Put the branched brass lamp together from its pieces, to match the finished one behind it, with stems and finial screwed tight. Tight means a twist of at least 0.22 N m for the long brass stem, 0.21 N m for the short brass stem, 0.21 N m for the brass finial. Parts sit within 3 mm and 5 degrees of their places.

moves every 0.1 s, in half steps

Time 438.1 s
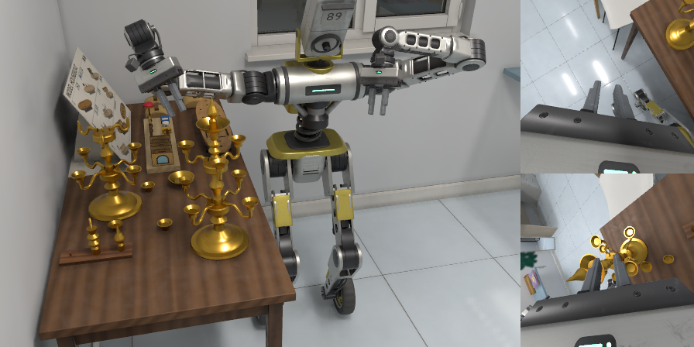C530 R448635560543582462412548503022e426639637 L583655604489588453414515549024e658624647

B563499494
B564500494
B562500494
B558500495
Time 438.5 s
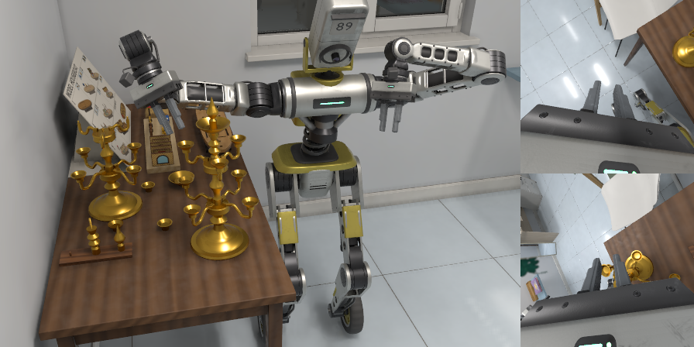C530 R450635534542582461412548504022e429639612 L586656576488588453415515550024e662624618

B551500496
B542500496
B530500497
B518500498
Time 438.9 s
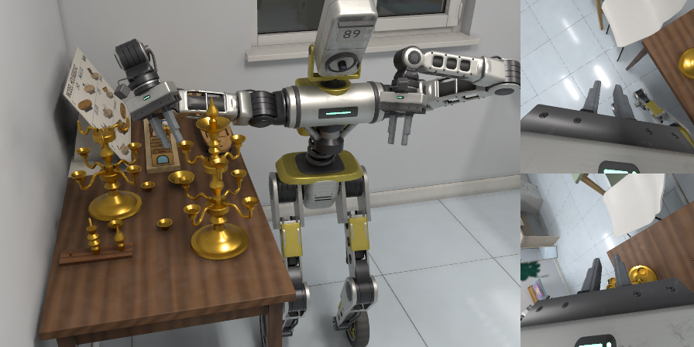C530 R452635519542582461412548505022e432639595 L588656559487588454415514551024e664624598

B506500498
B500500492
B499500482
B500500470
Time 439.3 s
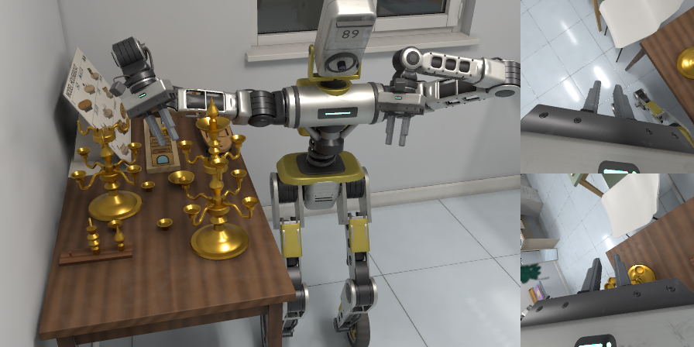C530 R447635523541582459412548508022e431639596 L585655558485588454417515554024e663624594

R498502500 L498500498 B500500458
B501500448
B501500440
R498500500 B501500433
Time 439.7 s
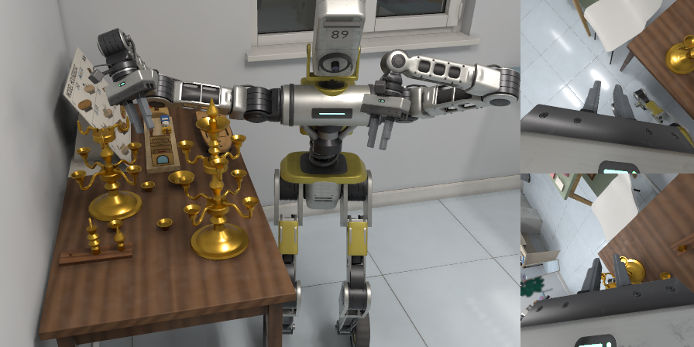C530 R429635541533582453415548522022e425639615 L571655553478588457427515567024e655624578

B500500427
L498500500 B500500423
B500500422
R500500500 B500500422
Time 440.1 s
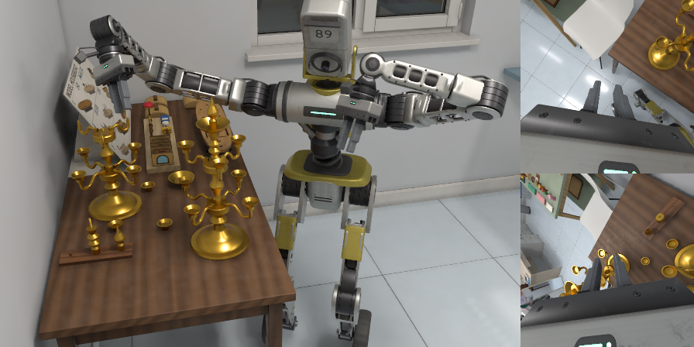C530 R410635572522582447422548541022e423639644 L550656551469588463444515582024e638624556

B500500423
B500500427
B500500432
B500500439
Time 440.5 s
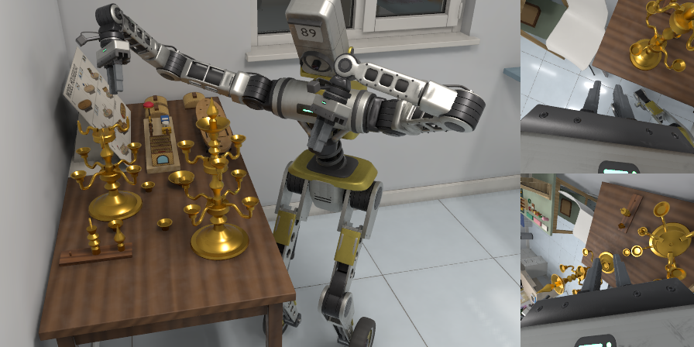C530 R399635604510582443433548557022e427639673 L531656554462588471463515592024e617624539

B500500448
R502500498 L502500500 B500500458
B500500468
B500500479
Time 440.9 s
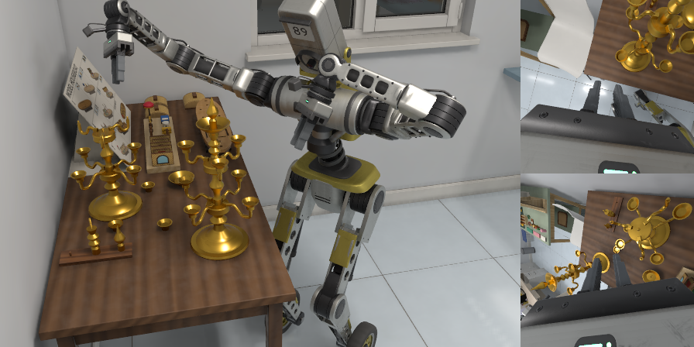C530 R396635622503582442440548564022e433639689 L522656557459588475474515595024e604624532

R500500498 B500500491
R500500496 L502500498
hold
hold
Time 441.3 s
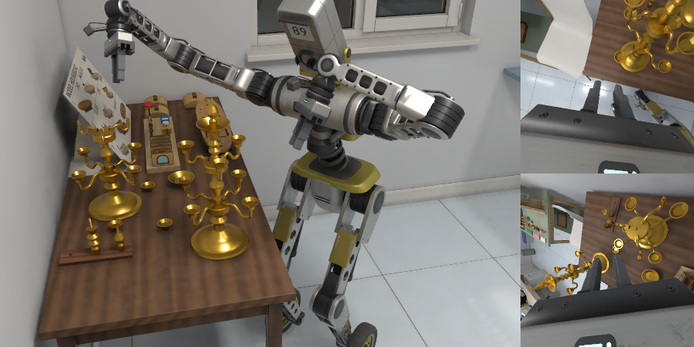C530 R396635623503582442441548565022e433639690 L521656557458588476475515596024e602624531

hold
hold
R500492500e500492500 L500492500e500492500
R500476500e500476500 L500476500e500476500
R500460500e500462500 L500460500e500462500
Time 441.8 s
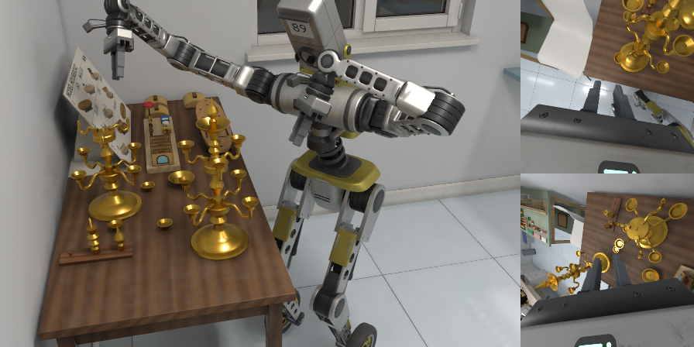C530 R395631623503582442441548565022e433637690 L521652557458588476475515596024e602622531

R500450500e500454496 L500450500e500454500
R500448500e500450496 L500448500e498452502
R500452500e500452498 L500452500e500454502
R500456500e500458500 L500458500e500458500
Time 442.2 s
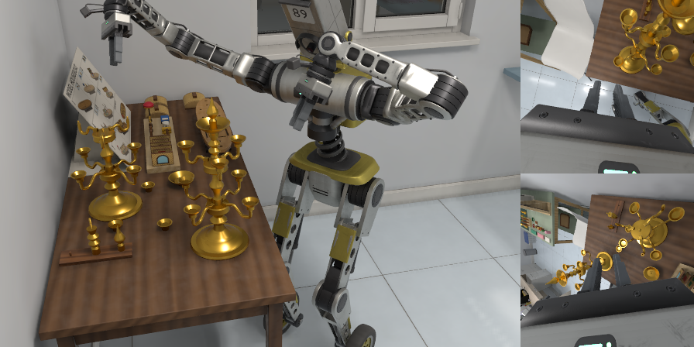C530 R395621623503582442441548565022e433626690 L521641557458588476475515596024e602612531

R500460500e500460502 L500462500e500460498
R500470500e501464508 L500470500e502462498
R500486500 L500484500
hold
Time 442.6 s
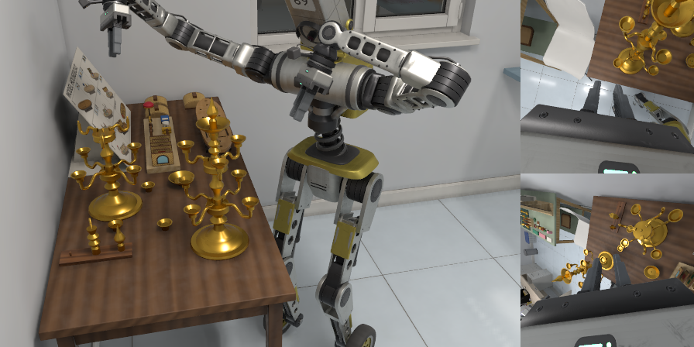C530 R396616623503582443441548565022e433619691 L521636557458588476475515596024e602605531

hold
hold
hold
R500516484500500502529
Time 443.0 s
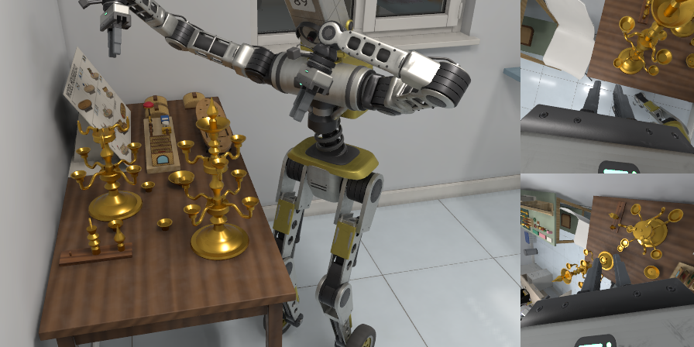C530 R395616623503582442441548565028e433620690 L521636557458588476475515596024e602605531

R498536462503500506500 L500500500
R495554440505500508500
R496562426505500510500
R499568420507502513500
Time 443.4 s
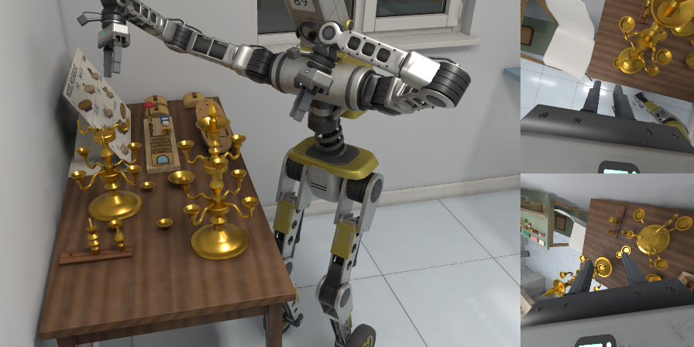C530 R395628609497584446438541567051e432621688 L521636557458588476475515596024e602605531

R501568417507502513500
R501566419507500513500
R501568421508500515500
R503570421508500515500
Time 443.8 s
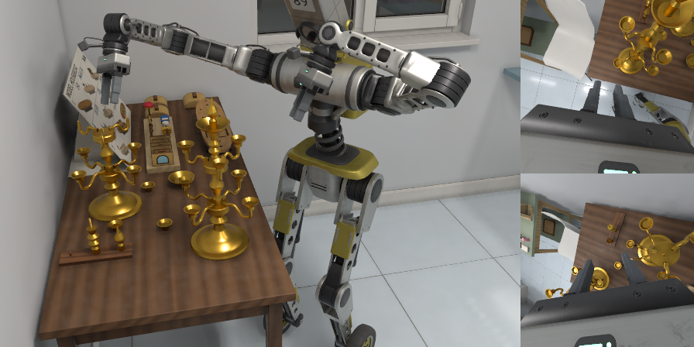C530 R395643592488586451434530569051e430621681 L521636557458588476475515596024e602605531

R504574423508500515500e491494457
R500576428508500515500
R499578432508500515500
R495584436507502513500
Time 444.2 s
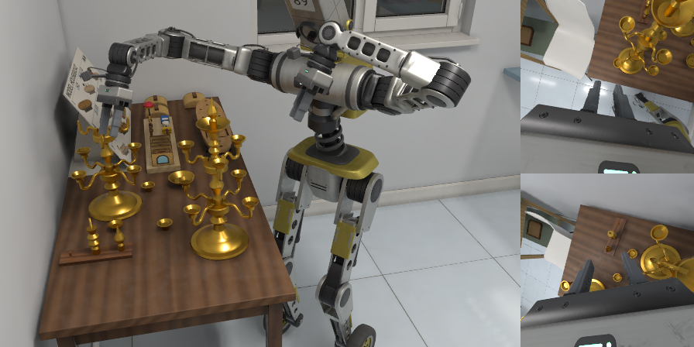C530 R395660577479587456432518571051e428621671 L521636557458588476475515596024e602605531

R491586441506502513500
R486590447506500513500
R483592454507500513500
R479594458507500511500e499522440
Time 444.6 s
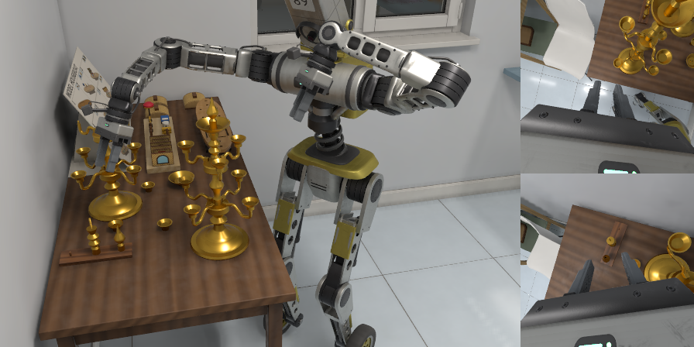C530 R393677567472587460430510571051e427625658 L521636557458588476475515596024e602605531

R478594462505502511500e501526439
R476590468505502510500e504532443
R477584474505500508500e507532451
R480570482503500506500
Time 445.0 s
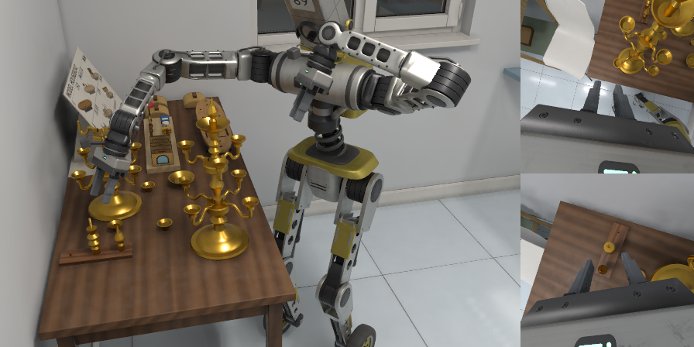C530 R388698559466587465430501572051e428631646 L521636557458588476475515596024e602605531

R485554488
R489536493500500504500
R494520497500500502500
R498508498
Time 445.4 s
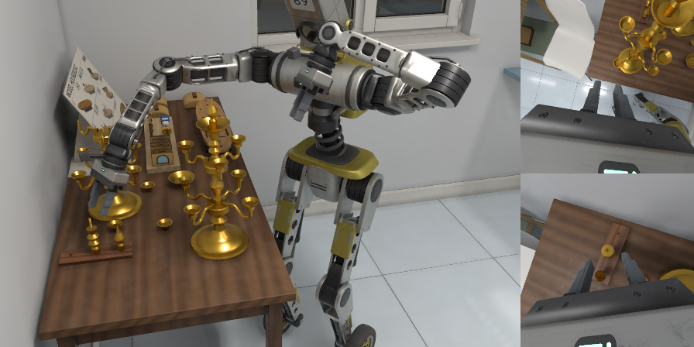C530 R386705557464586465430500572051e429635642 L521636557458588476475515596024e602605531

hold
hold
hold
R496510496
R491522493
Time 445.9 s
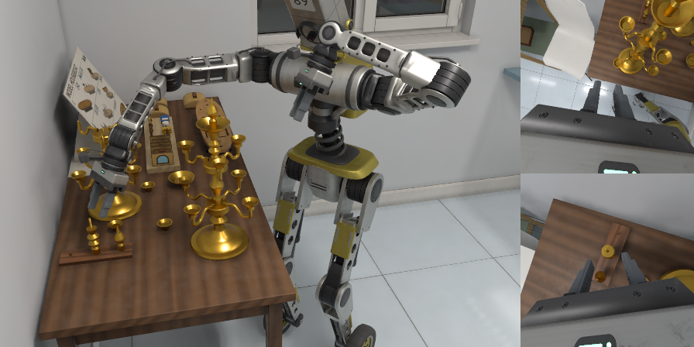C530 R386706557464586465430500572051e429636641 L521636557458588476475515596024e602605531

R489536489
R487542487
R489544487
R489542487
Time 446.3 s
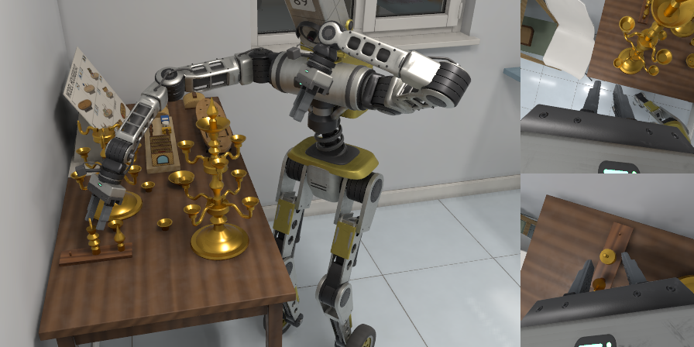C530 R383716554464587465430500572051e431642636 L521636557458588476475515596024e602605531

R489544489
R491544491
R491538493
R493526495
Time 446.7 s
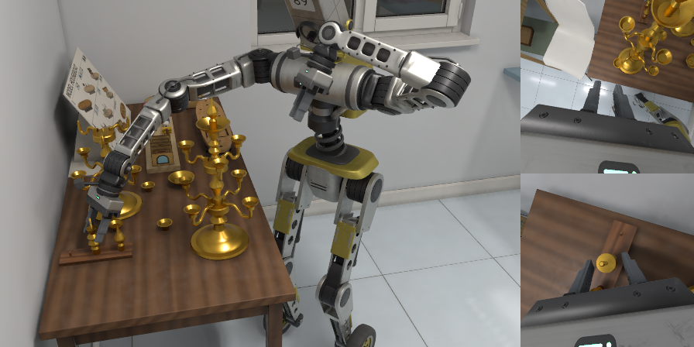C530 R381724552464587465430500572051e434649630 L521636557458588476475515596024e602605531

R498514496
R500504498
hold
hold
R500500500500500500460
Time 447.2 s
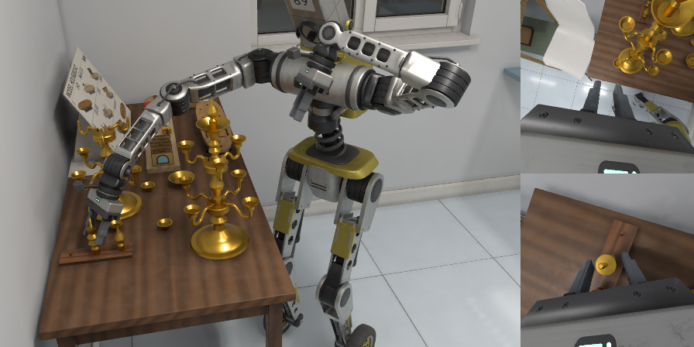C530 R381725552464586465430500572051e435651629 L521636557458588476475515596024e602605531

R500500500500500500460
R500500500500500500460
R500500500500500500490
R500500500500500500490
R500500500500500500490
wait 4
R500480500
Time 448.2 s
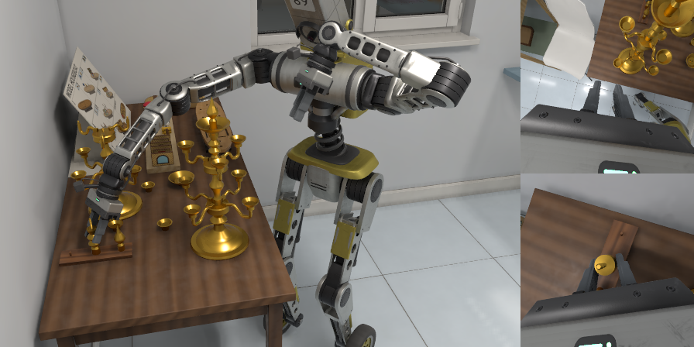C530 R381725552464587465430500572031e435651629 L521636557458588476475515596024e602605531

R500460502
R498442502502496500500
R497438506504490500500
R492422515504482498500
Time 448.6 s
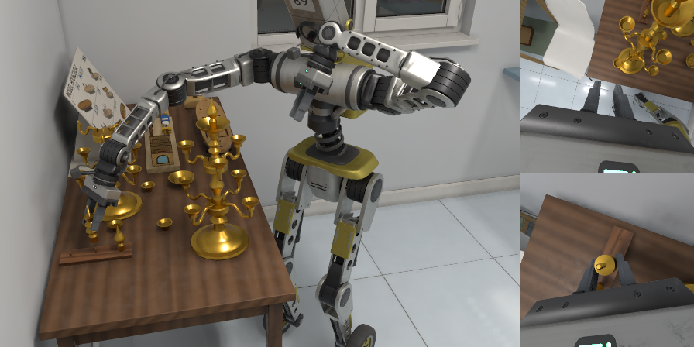C530 R381713553466587465427499568031e432645632 L521636557458588476475515596024e602605531

R488408523505474493500
R485402532507468491500
R486402536507466491500
R484404540507464491500
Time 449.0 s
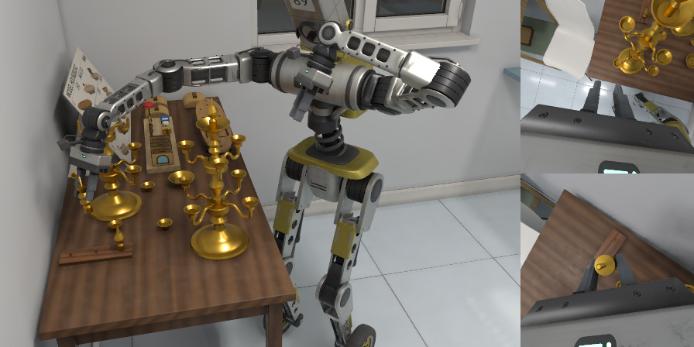C530 R378693560480591463413501549032e429637639 L521636557458588476475515596024e602605531

R485406544505462491500
R485410550503460492500
R486414554503458492500
R488418560501458494500
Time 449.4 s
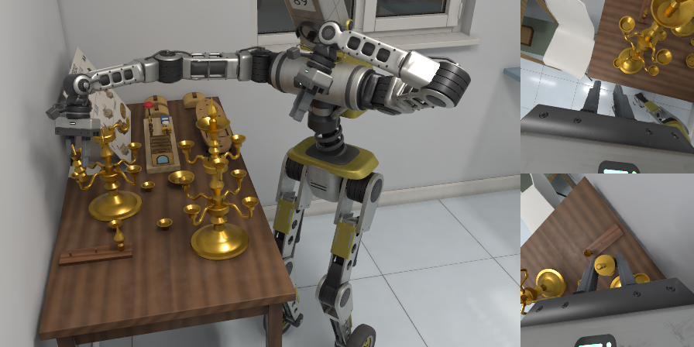C530 R374674571497593462402506521032e429630640 L521636557458588476475515596024e602605531

R491422567498458496500
R492428577496460498500
R495438585494460499500
R500448589492462501500
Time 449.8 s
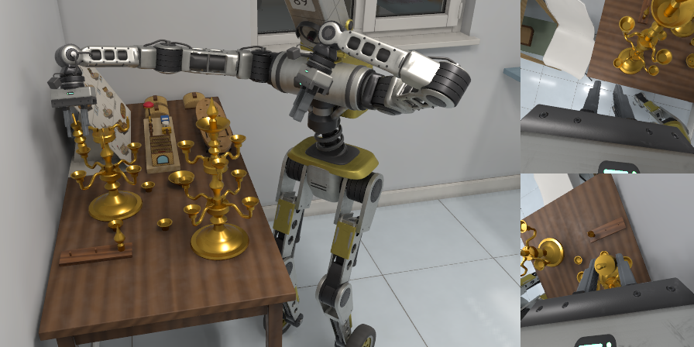C530 R373660588510591460401507491031e429624645 L521636557458588476475515596024e602605531

R502454592490462503500
R506462596490464503500
R511468597490466501500
R514476593490470501500
